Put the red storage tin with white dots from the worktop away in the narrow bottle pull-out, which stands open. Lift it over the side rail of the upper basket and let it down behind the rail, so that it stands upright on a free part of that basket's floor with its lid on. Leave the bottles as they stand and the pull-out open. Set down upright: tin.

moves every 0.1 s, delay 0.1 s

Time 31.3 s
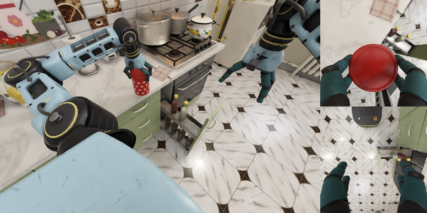C552 R575567324500600500433500574112t519434631i519566631m481566631r481434631e571531249 L483592372507597524595501470084t519549631i519449632m481453631r481546631e416554319

L551500494500527499500i501539496m501540493r501460493
L550501495500527499500
L551501495500527499500
L551502495501527499500
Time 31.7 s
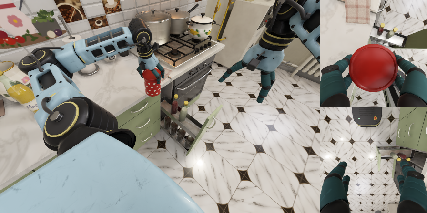C552 R575567324500600500433500574112t519434631i519566631m481566631r481434631e571530249 L499593370514597521583500444084t519549631i519449632m481453631r481546631e424551327

L551503495501527499500i501539496m501540493r501460493
L551503495501527499500i501539496m501540493r501460493
L551504496500527499500i501539496m501540493r501460493e537488521
L550504495500527499500i501539497m501540493r501460493e538487520
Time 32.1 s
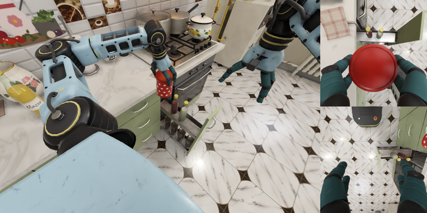C552 R575567324500600500433500574112t519434631i519566631m481566631r481434631e571530249 L514594369520597516564500423084t519549631i519449632m481453631r481546631e433548334

L550505496501527499500i501539497m501540493r501460493
L550506496501527499500i501539496m501540493r501460493
L550508496501527499500i502539496m501540493r501460493
L550509496501527500500i502539496m501540493r501460493
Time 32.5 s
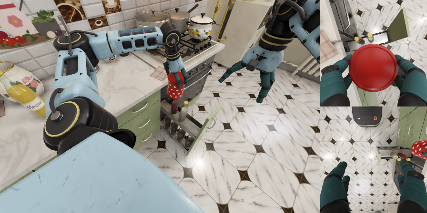C552 R574567324500600500433500574112t519434631i519566631m481566631r481434631e571531249 L530597368523597510539500408084t519549631i519449632m481453631r481546631e445544339

L550510496501527499500i502539497m502540493r502460493
L550512495501527499500i502538497m502540493r502460493
L549514496501527499500i502538496m502540493r502460493
R499499497 L548517496500527499500i502539496m502540493r502460493
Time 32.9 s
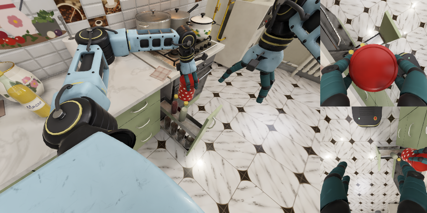C552 R574567324500600500433500574112t519434631i519566631m481566631r481434631e571531249 L545600367525597503511500401084t519549631i519449632m481453631r481546631e460544343

L547520496500527499500t498476500i502538496m502540493r502460493
L546523496501526499500i502538497m502540493r502460493
L545530496501523499500i502538497m502540493r502460493
L543537496501519499500i502538497m502540493r502460493
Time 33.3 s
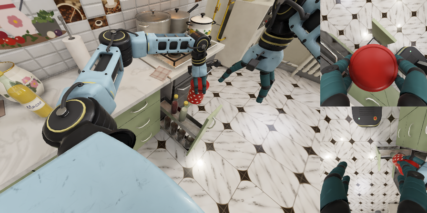C552 R574567324500600500433500574112t519434631i519566631m481566631r481434631e571530249 L559607366525597495483499401084t519550631i519449632m481453631r481546631e475547343

L536541497i502538497m502540493r502460493
L527539497i502538497m502540493r502460493
L515528498i502538497m502540493r502460493
Li502538497m502540493r502460493
